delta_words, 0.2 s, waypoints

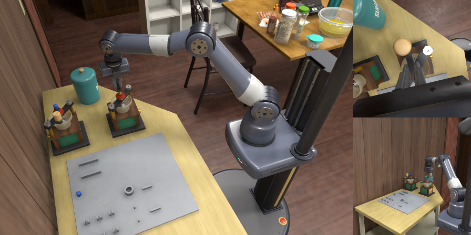R -261 762 954, -6 99 14, 93 0 35, 13. Base. Camera 977, 0 71 70, 100 1 0

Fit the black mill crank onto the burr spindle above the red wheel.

R down 5 close 12 B500500500
